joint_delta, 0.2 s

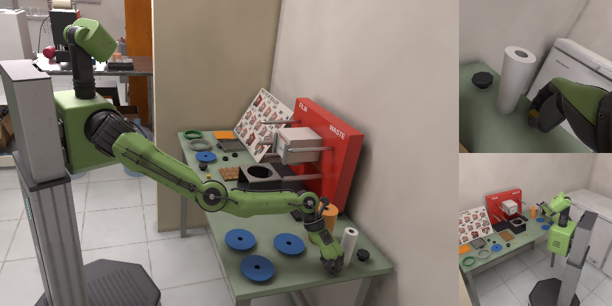R joints 47 47 38 -71 70, 516 -706 18, 17 -3 -99, -14 -99 0, 10, tips 15 33 124, 23 59 125, 6 57 124, -10 42 58. Torso joints 542. Base. Camera -265 -1085 775, 59 68 -44, 78 -62 8

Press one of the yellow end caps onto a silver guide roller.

R492511545467489490t501510497i499493498m500496498r500500498 B500500500
